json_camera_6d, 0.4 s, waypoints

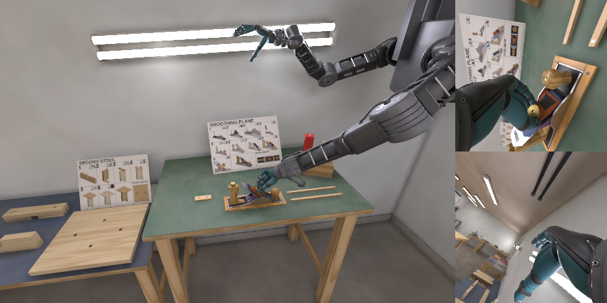R 70 -440 869, -78 59 19, -61 -66 -44, 96, tips 15 -12 123, 21 106 124, 4 106 125, -13 107 122. L 146 167 948, -65 70 28, -5 33 -94, 25, tips 15 -24 125, 23 -64 126, 6 -64 125, -10 -43 56. Base. Camera 680, -5 -88 -47
{"right": {"position": [0.070, -0.440, 0.869], "rotation": [0.134, 0.464, -0.876, -0.607, -0.660, -0.443], "gripper": 0.096, "thumb": [0.015, -0.012, 0.123], "index": [0.021, 0.106, 0.124], "middle": [0.004, 0.106, 0.125], "ring": [-0.013, 0.107, 0.122]}, "left": {"position": [0.146, 0.167, 0.948], "rotation": [0.754, 0.632, 0.178, -0.053, 0.328, -0.943], "gripper": 0.025, "thumb": [0.015, -0.024, 0.125], "index": [0.023, -0.064, 0.126], "middle": [0.006, -0.064, 0.125], "ring": [-0.010, -0.043, 0.056]}, "base": [0.000, 0.000, 0.000]}

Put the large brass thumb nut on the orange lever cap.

{"right": {"position": [0.070, -0.440, 0.869], "rotation": [0.135, 0.464, -0.876, -0.608, -0.659, -0.443], "gripper": 0.096, "thumb": [0.015, -0.012, 0.123], "index": [0.021, 0.106, 0.124], "middle": [0.004, 0.106, 0.125], "ring": [-0.013, 0.107, 0.122]}, "left": {"position": [0.149, 0.170, 0.948], "rotation": [0.693, 0.700, -0.171, -0.318, 0.085, -0.944], "gripper": 0.009, "thumb": [0.016, -0.038, 0.122], "index": [0.023, -0.057, 0.123], "middle": [0.006, -0.058, 0.123], "ring": [-0.010, -0.043, 0.056]}, "base": [0.000, 0.000, 0.001]}
